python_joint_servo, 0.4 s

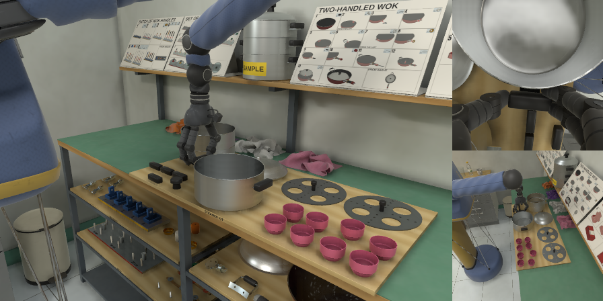R joints 103 20 -117 114 -65 3 0, 645 -8 110, 0 0 -100, -100 -3 0, 49, tips 0 -36 176, 15 29 177, -15 41 178. Torso joints 786. Camera -44 -806 473, 68 67 -31, 70 -71 0
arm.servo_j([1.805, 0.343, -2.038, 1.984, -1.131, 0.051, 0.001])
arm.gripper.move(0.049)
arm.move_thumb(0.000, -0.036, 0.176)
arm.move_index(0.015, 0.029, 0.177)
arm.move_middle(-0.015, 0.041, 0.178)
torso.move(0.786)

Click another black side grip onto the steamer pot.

arm.servo_j([1.805, 0.345, -2.038, 1.986, -1.131, 0.051, 0.000])
arm.gripper.move(0.036)
arm.move_thumb(0.000, -0.037, 0.176)
arm.move_index(0.015, 0.030, 0.178)
